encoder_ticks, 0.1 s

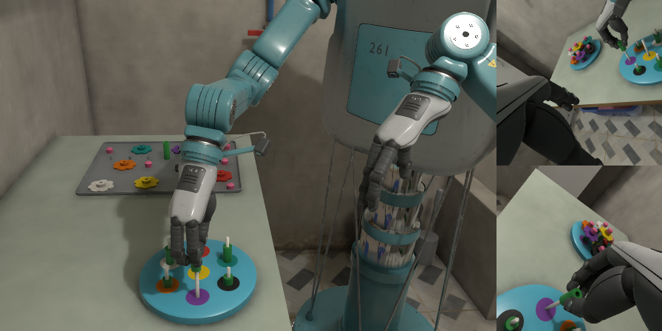R joints 51 5 -40 66 25 -64 10, 611 -48 885, 0 0 -100, 91 42 0, 6, tips 15 36 124, 23 58 125, 6 57 125. L joints 37 29 -47 139 17 -113 58, 388 132 990, 0 0 -100, -100 0 0, 96, tips 15 12 123, 21 -106 124, 4 -106 125. Torso joints 353. Base. Camera 931 357 1290, -65 -61 -44, -69 72 2
2626,2106,1590,2797,2335,1323,2160,6,15,36,124,23,58,125,6,57,125,2474,2381,1517,3630,2244,765,2712,96,15,12,123,21,-106,124,4,-106,125,353,0,0,2048

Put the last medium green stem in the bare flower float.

2621,2105,1587,2792,2327,1336,2161,0,16,47,120,22,52,123,6,52,123,2474,2381,1517,3630,2244,765,2712,96,15,12,123,21,-106,124,4,-106,125,353,0,0,2048
